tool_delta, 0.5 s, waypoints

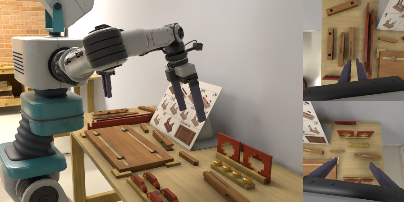R 133 256 958, 29 95 10, 33 0 -94, 128. L -232 340 1616, 8 99 10, 61 3 -79, 19. Base. Camera 494, 0 22 97, 100 -1 0

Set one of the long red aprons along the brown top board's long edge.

R500500500 L540613568495486519500 B500500500
